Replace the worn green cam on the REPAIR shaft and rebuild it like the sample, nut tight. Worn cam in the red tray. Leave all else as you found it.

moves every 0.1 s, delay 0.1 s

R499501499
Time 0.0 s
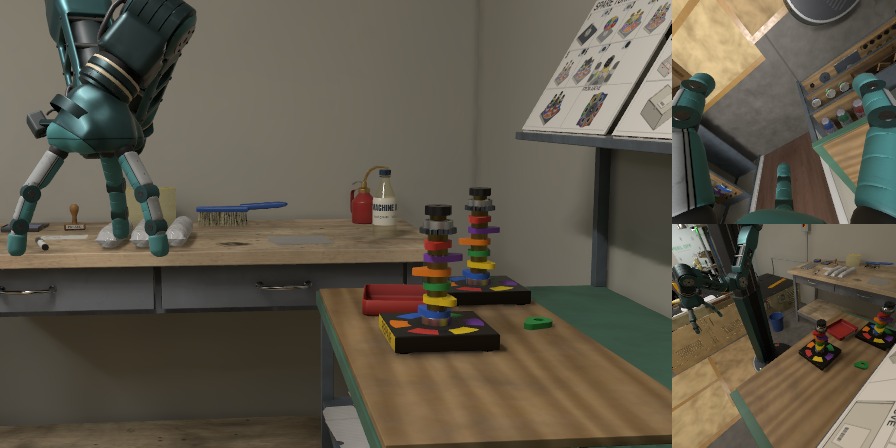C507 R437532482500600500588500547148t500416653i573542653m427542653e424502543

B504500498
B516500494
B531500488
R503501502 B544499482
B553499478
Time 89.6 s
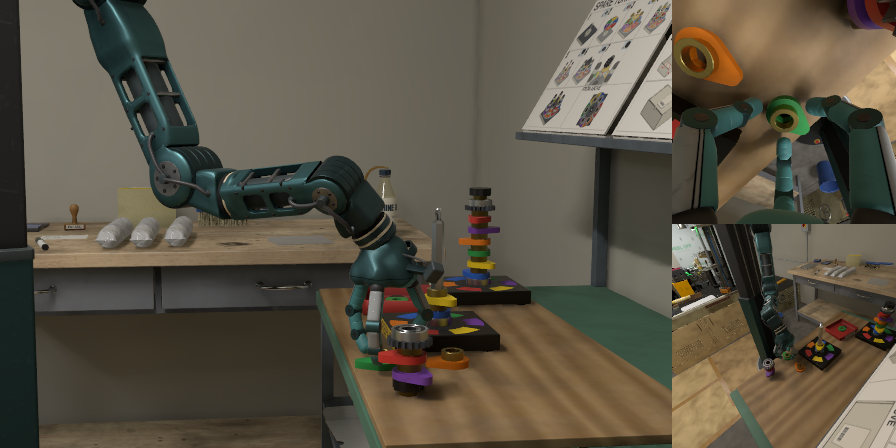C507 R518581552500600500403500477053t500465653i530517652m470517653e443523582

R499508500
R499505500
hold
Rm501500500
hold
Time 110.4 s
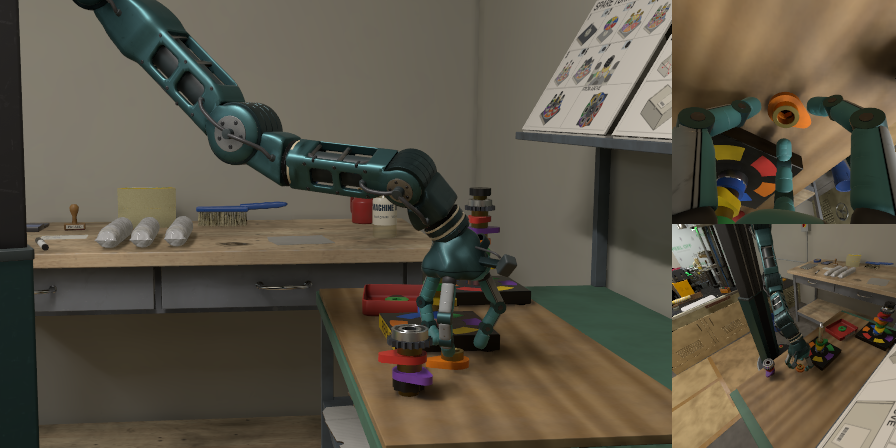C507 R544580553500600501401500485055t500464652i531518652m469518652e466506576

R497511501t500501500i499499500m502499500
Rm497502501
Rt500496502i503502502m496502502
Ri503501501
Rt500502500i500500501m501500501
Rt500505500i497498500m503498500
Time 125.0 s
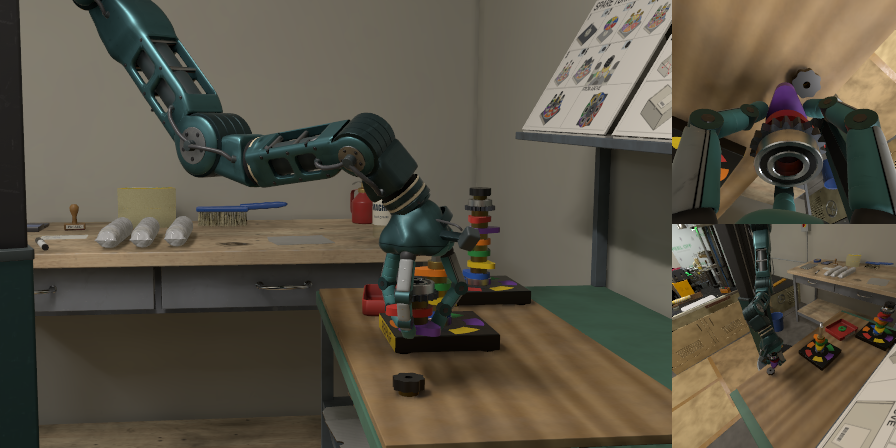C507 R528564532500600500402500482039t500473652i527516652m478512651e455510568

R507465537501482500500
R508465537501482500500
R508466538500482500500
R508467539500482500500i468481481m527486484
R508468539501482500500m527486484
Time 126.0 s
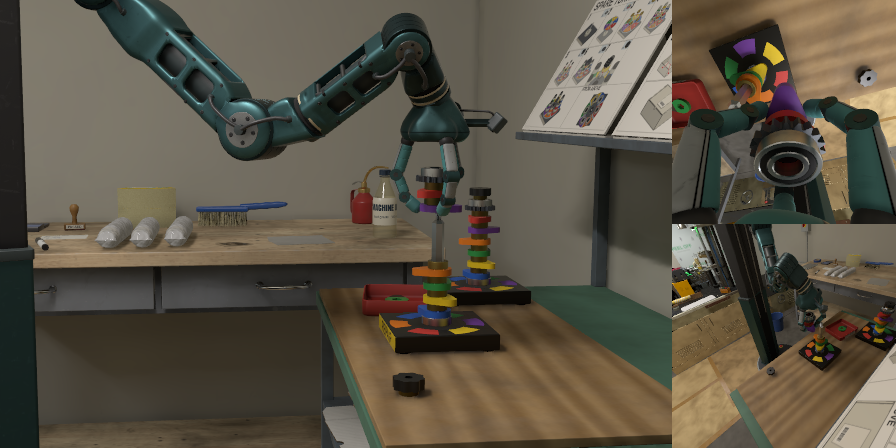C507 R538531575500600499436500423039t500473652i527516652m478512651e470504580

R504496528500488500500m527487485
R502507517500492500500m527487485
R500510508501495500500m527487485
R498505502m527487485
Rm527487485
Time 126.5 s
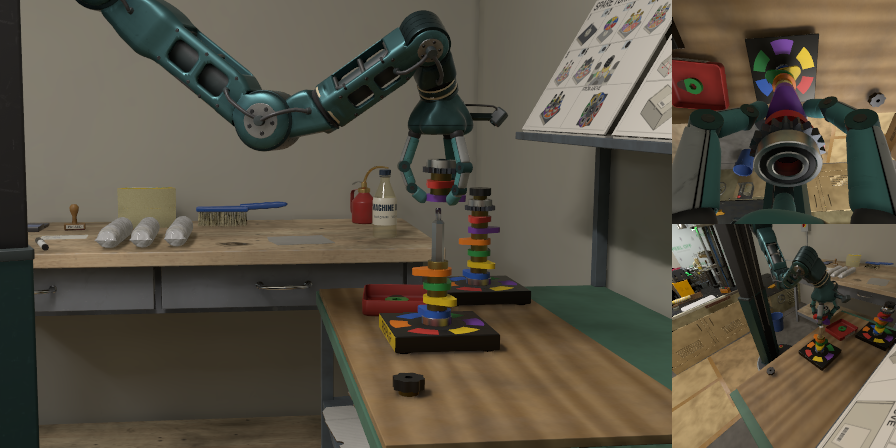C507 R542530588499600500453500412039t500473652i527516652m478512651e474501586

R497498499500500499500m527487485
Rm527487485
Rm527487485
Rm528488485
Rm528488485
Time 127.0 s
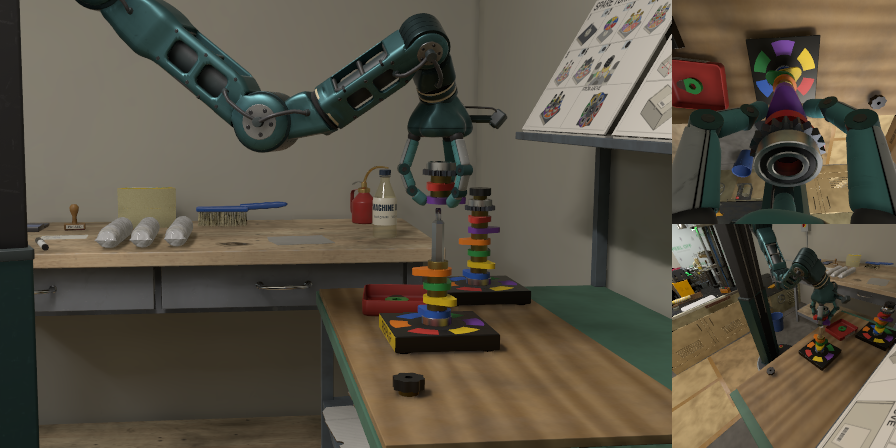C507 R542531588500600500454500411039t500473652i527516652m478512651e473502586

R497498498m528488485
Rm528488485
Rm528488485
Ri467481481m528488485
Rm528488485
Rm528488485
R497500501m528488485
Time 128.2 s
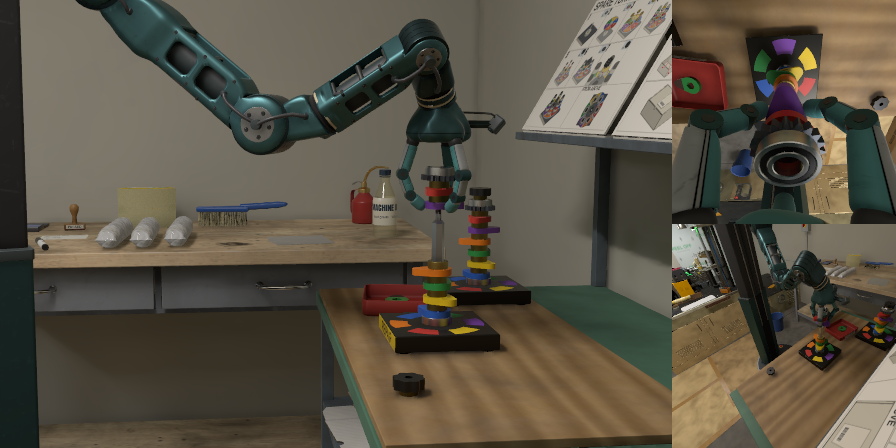C507 R541533589500600500454500411039t500473652i527516652m478512651e473503586

R498504499t501524489i467480480m528489485
R498504499t501524489m528489485
R498503500t501524489m528489485
R497503500t501524489m528489485
R497504500t501524489m528489485
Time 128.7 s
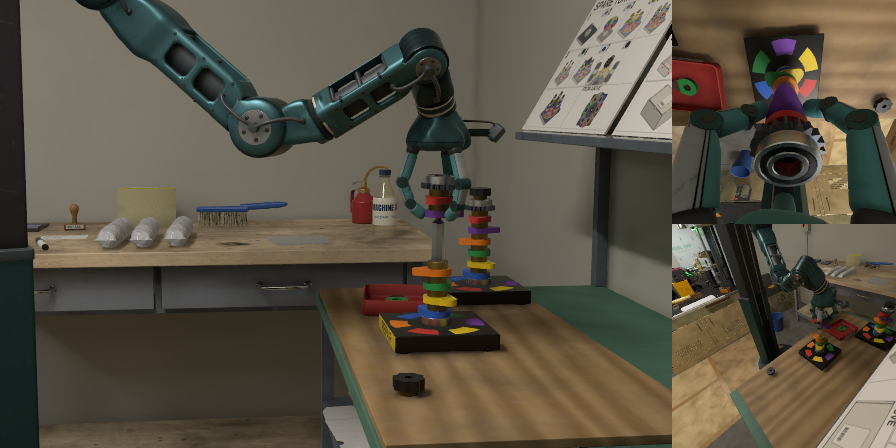C507 R541536589500600500454500411039t500473652i527516652m478512651e472504587

R498504500t501524489i467480479m528489485
R498504499t501524489m528489485
R498503499t501524489i466480479m528490485
R497502499t501524489m527490485
Rt501524489i467480479m528490485
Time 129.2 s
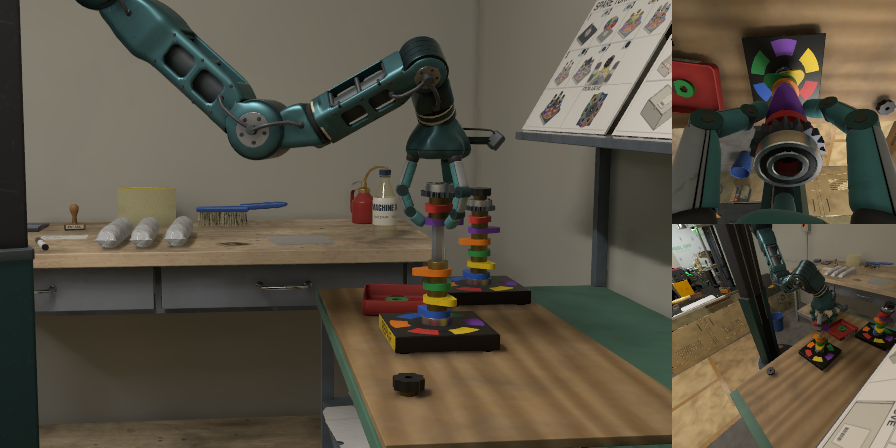C507 R541539588500600500454500411039t500473652i527516652m478512651e471504587

Rt501524489m527490486
Rt501524489m527490486
R498498500t501524489i467480479m527490486
R498505500t501524489i467480479m527490486
R498514500t501524489i467480479m527490486
R497520500t501524489i467480479m527490486
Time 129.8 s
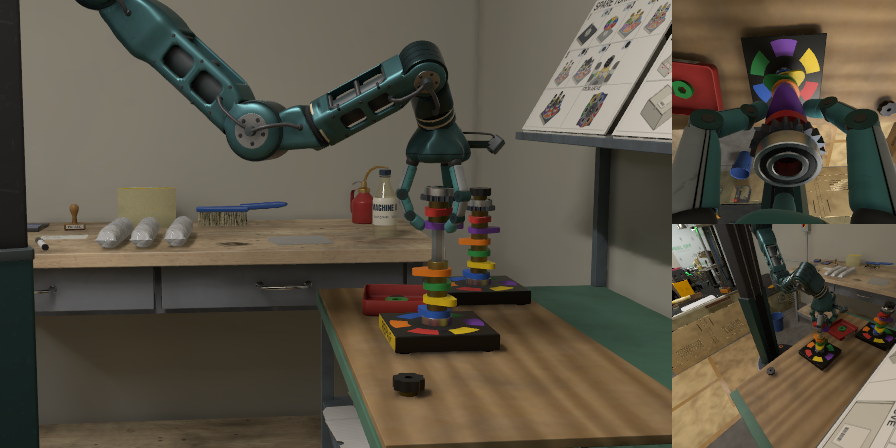C507 R541541588500600500454500411039t500473652i527516652m478512651e470505587

R498521500t501524489i467480479m527490486
R498519500t501524489m527490486
R498518500t501520491i471483484m523490489
R498510500t500509497i487492495m510496496
R498502500t500499500i500500501m499500500
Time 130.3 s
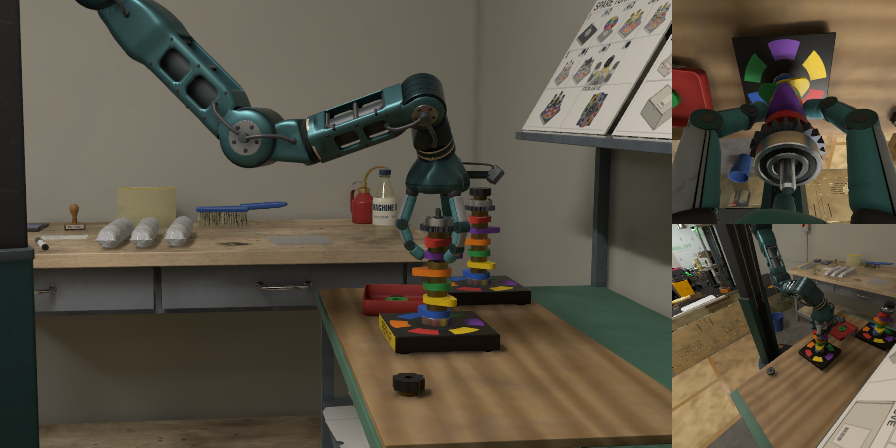C507 R541553588499600500454500411039t500473652i527516652m478513651e468508588

Rt500499500i501500500
Rt500499500i501501500m499501500
Rt500498499i501501499m499501499
Rt500496500i503502500m496502500
Rt500495500i503502499m494503500
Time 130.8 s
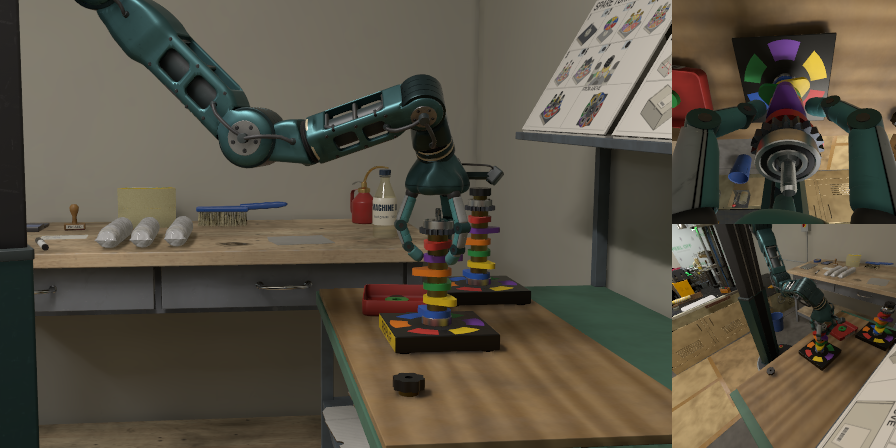C507 R541552589500600500454500411046t500469652i530517652m476514651e468508588

Ri502501500
Ri499500500m496502501
hold
hold
R498493500t500495500i503502500m496502500
R498485500t500496500i502501500
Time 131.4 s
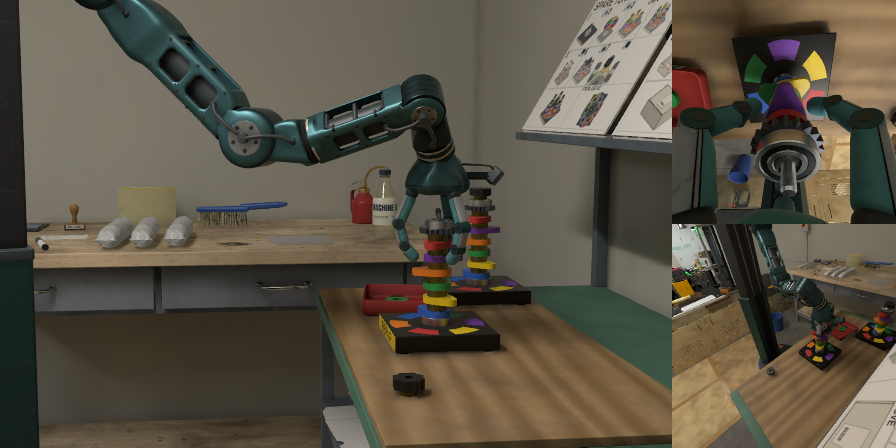C507 R541553589500600500454500411054t500465652i531518652m470518652e468508588

R498479499t500494500i505503500m495503500
R498474499i503502500
R498461500
R498451498500502500500t500501500i499500500m499500500
R496457489500507500500i499500500
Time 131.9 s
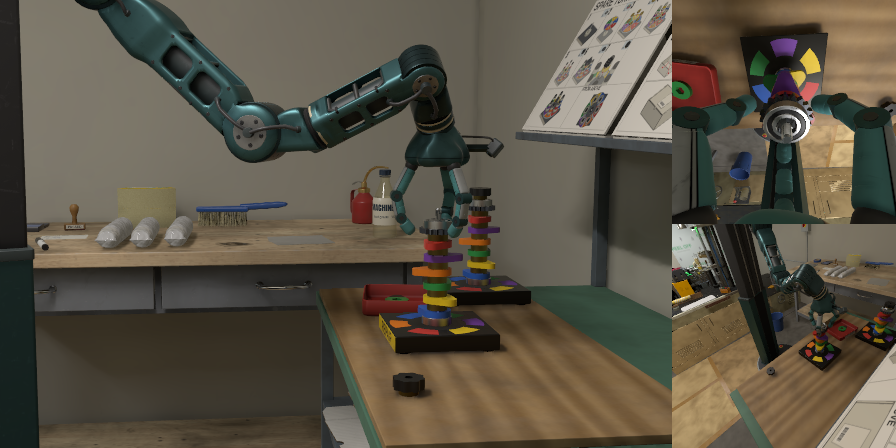C507 R541539589500600500454500411066t500458652i536521652m465520652e471505587

R493472477500514500500i498499500m502499500
R489495460500521500500t500502500i496498499m505497499
R487514447500526500500t500509498i487492496m514492496
R485528443501529501500t500504500i498499500m502499500
R485535444500529500500t500506499i494496499m506496499
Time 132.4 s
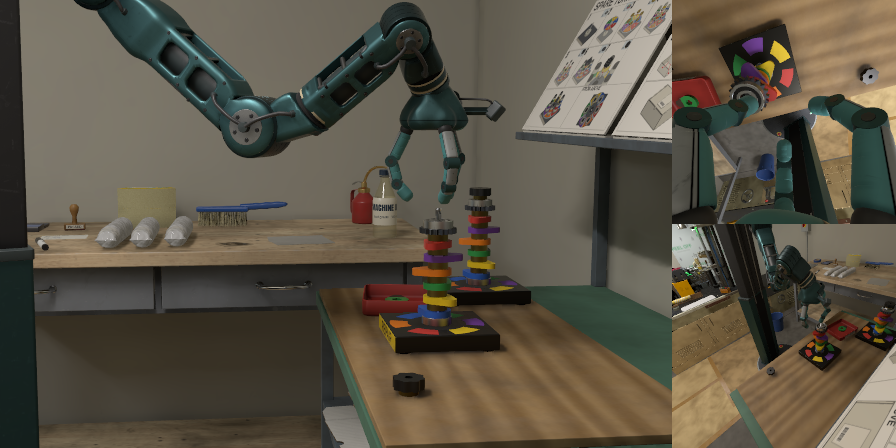C507 R537529573500600500430500429055t500462652i531518651m470517651e469504579

R486539446499528500500t500499501i504502502m496502502
R487541447499528500500t500499501
R487543449499528500500
R487545450499527499500
R488546451499526499500
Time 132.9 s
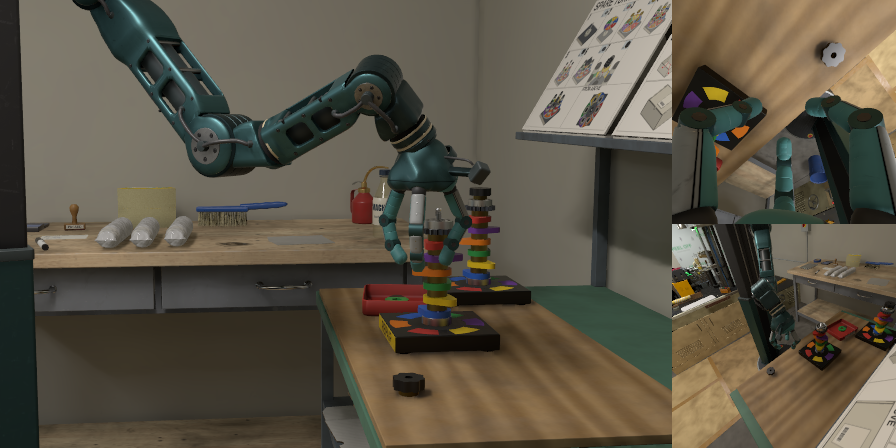C507 R530550543499600501403499476053t500465652i530517652m470517652e458511572

R488545454499525499500
R491540464499521500500
R494532476499515500500
R497518488499507499500
R498506497499502499500
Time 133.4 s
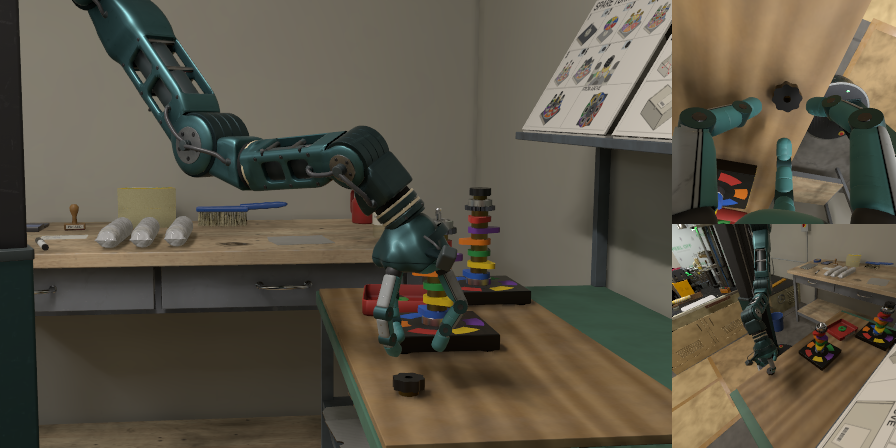C507 R525572522499600501401499517054t500464652i531518652m470518652e454510565

hold
hold
hold
hold
R500501500
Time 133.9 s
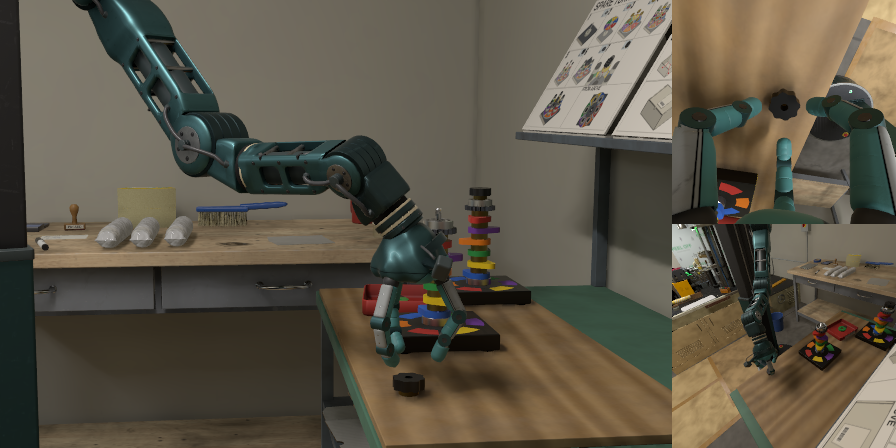C507 R524573521500600500402500519054t500464652i531518652m470518652e454510565

hold
hold
hold
R499512500
R499523500t500502500i498499500m502499500
R498523500t500506499i493496498m508496498
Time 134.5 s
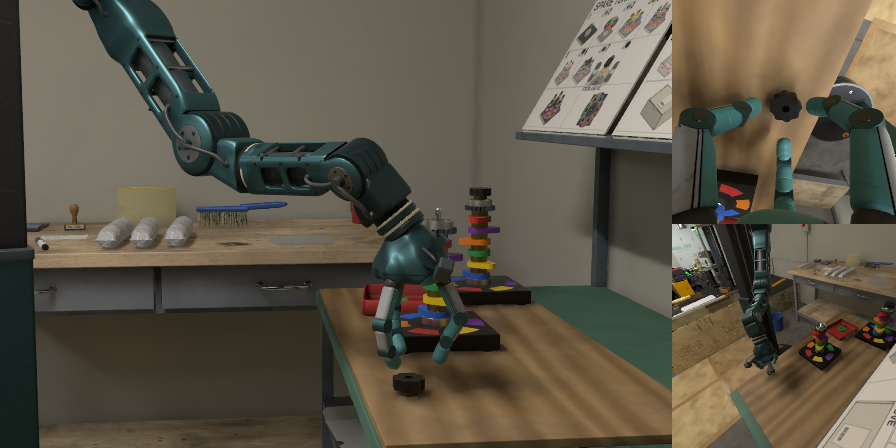C507 R525575521500600500402500519054t500464652i531518652m470518652e455509565

R498517500t500501500i499499500m501499500
R498510500t500507499i492495498m508495498
R498503500t500499501i502501501m497502501
hold
hold
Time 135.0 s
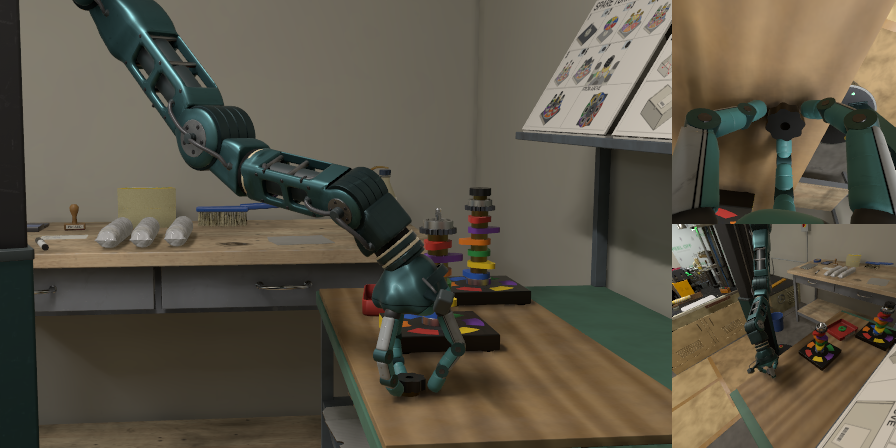C507 R525583521500600500402500519041t500470652i525514651m475514651e456507564

hold
hold
Rt500506500i496498500m504498500
hold
Rt500506500i496498500m504498500
Rt500506500i496498500m504498500
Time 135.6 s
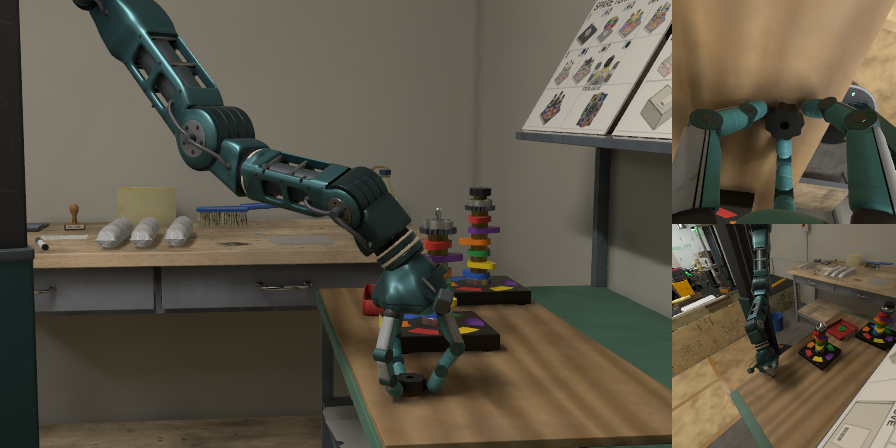C507 R525583521500600500402500519043t500472653i526515652m474515652e456507564

Rt500506500i496498500m504498500
Rt500500499i501500500m501499500
Rt500507497i492495497m508496497
Rt500513494i484491493m515491493
hold
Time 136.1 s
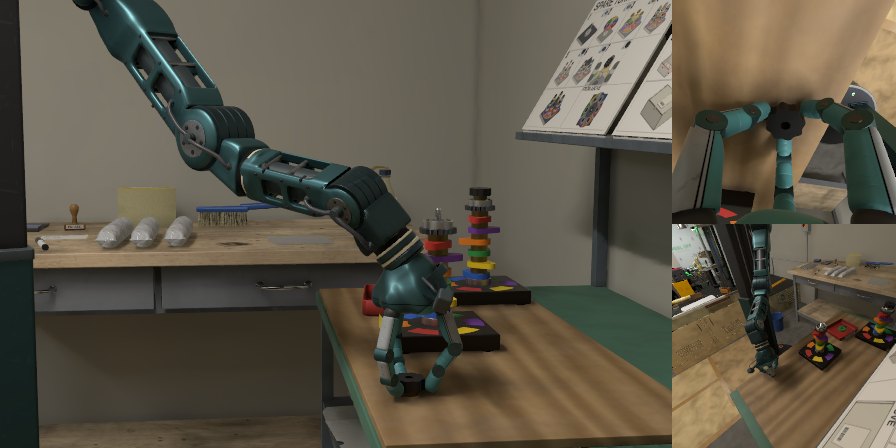C507 R525583521500600500402500519038t500475653i525514653m476514653e456507564

hold
R499495501
R499486503
R501475512500497500500
R504466527500492500500
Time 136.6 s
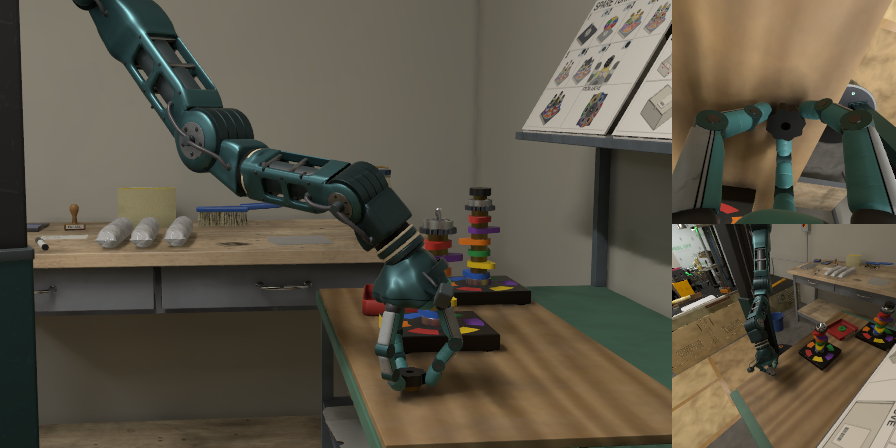C507 R525580522500600500402500519036t500476652i524514652m477513652e455509565

R508460539500489500500i484491493m515492493
R509458544500488500500t500514494i482490491m517491492
R510458546501487501500t500516493i480489490m519490491
R510459547501487501500i480488490m519489491
R510459547501486500500
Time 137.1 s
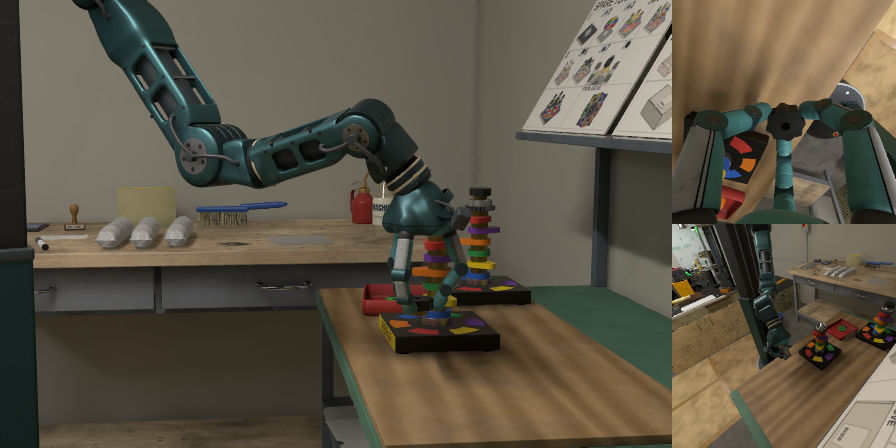C507 R530559542500600500400500499035t500476652i523513652m477513652e455514575

R510459548501486500500t500516493
R511460549500486500500
R511461550500485500500
R511464550501485501500
R511467549501486501500
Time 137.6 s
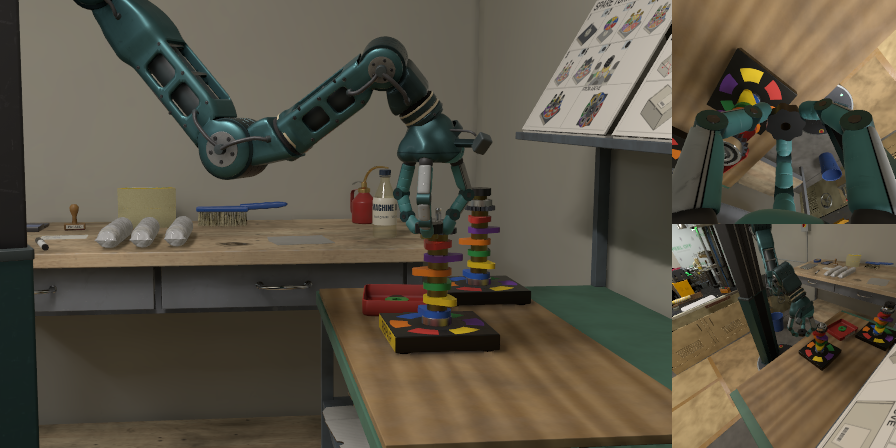C507 R536537568501600499404501473035t500476652i523513652m477513652e463511583

R509478542501488500500
R506494531501491500500
R503503518501495500500t500514495i483490492m517491493
R500503506500498500500t500511496i486492494m514493494
hold
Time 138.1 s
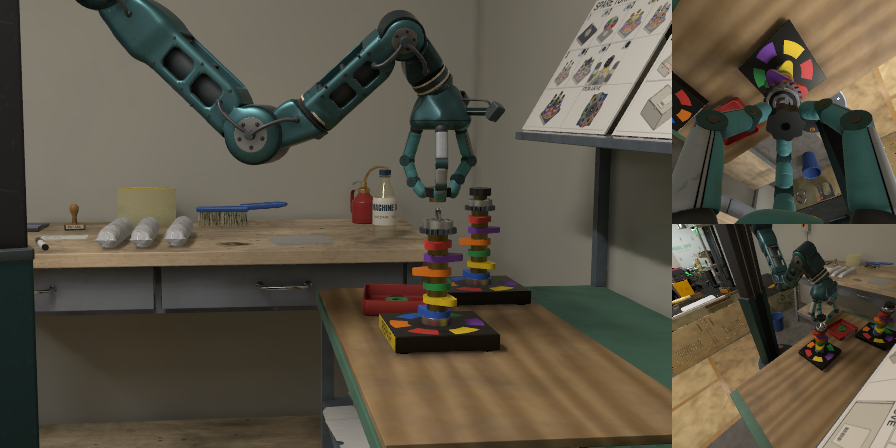C507 R542528588500600500411500455035t500476652i523513652m477513652e470507590

hold
R498501499501500500500
hold
hold
hold
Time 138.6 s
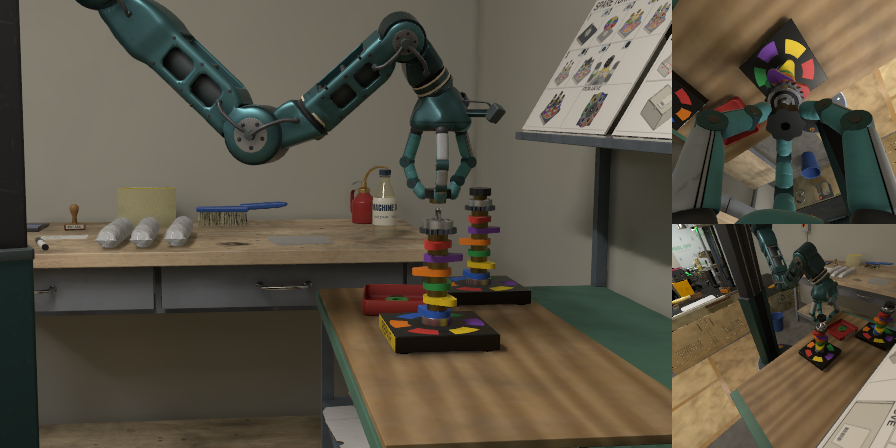C507 R541528588500600500411500454035t500476652i523513652m477513652e470507590

hold
hold
R498500499
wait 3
R499502500
R500504500
R500505500
R499506500
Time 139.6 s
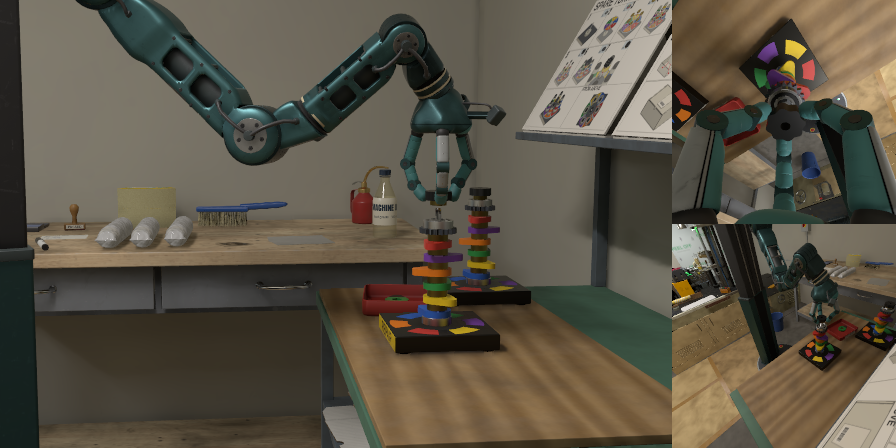C507 R542529588500600500411500454035t500476652i523513652m477513652e469507590

R498506500
R498506500
R499505499
R499505499
R498506499
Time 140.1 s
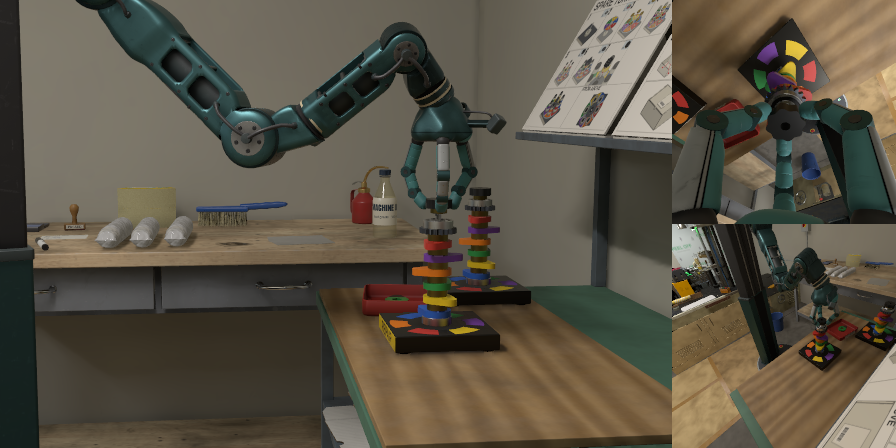C507 R542533588500600500411500454035t500476652i523513652m477513652e468508590

R498506500
Rt500512495i485491493m515492493
Rt500514494i483490491m517491492
R499503500500500500500t500516493i481489490m519490491
Ri480488490m520489491
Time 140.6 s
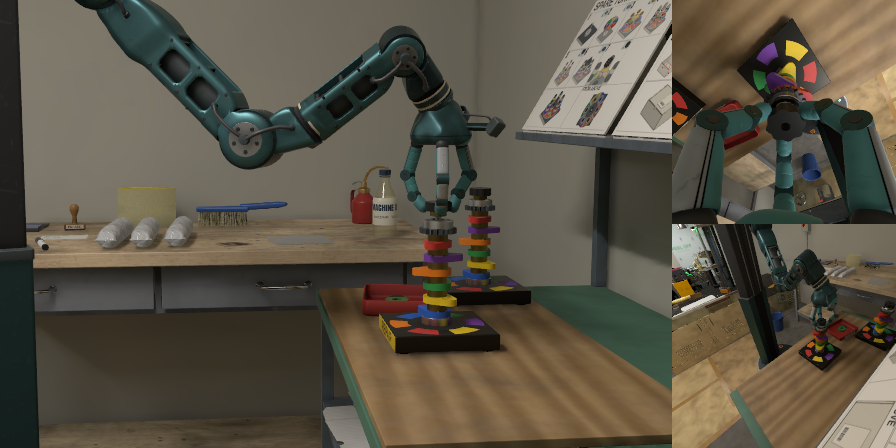C507 R542534588500600500411500454035t500476652i523513652m477513652e468508590

Rt500512495i485491493m515492493
Rt500504498i495497498m505497498
R498502499t500499500i501500500m499500500
R497501499t500499500m499501500
R496500498t500498500i501501500m499501500
R495500498t500498500i502501500m498501500
R494499498t500493500i505503500m495503500
